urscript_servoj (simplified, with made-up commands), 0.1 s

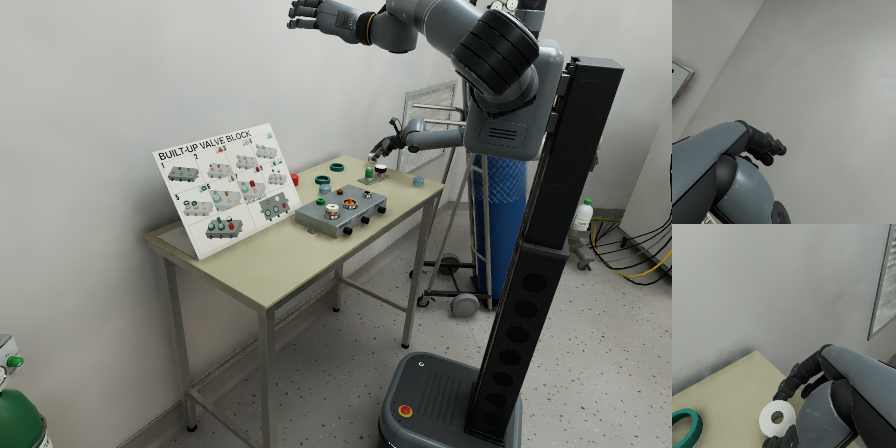R joints -14 42 -6 92 7 -33 108, 530 -503 908, 59 34 -73, 38 -92 -11, 19, tips 16 21 124, 25 67 125, 6 45 64, -14 42 57. L joints -31 103 63 142 -142 50 -31, 495 165 1439, 74 -64 -21, -67 -67 -33, 96, tips 17 13 122, 29 -106 123, 6 -107 125, -18 -107 121. Torso joints 801. Base. Camera 30 1163 1493, 32 -82 -47, -92 -39 5
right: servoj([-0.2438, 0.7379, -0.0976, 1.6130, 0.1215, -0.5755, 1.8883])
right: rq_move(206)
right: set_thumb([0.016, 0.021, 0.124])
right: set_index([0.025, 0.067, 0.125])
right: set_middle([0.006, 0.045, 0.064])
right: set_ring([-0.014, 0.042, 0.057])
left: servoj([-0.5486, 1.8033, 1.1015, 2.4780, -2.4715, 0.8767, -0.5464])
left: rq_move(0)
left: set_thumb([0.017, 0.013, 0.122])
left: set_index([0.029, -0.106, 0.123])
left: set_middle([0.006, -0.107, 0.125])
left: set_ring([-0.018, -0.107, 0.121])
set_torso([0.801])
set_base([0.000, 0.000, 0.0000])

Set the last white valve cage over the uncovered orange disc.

right: servoj([-0.2910, 0.7547, -0.0980, 1.7740, 0.1038, -0.6939, 1.9358])
right: rq_move(245)
right: set_thumb([0.017, 0.033, 0.122])
right: set_index([0.024, 0.054, 0.121])
right: set_ring([-0.013, 0.042, 0.057])
left: servoj([-0.5488, 1.8009, 1.1021, 2.4768, -2.4691, 0.8749, -0.5498])
set_base([0.000, 0.000, 0.0004])
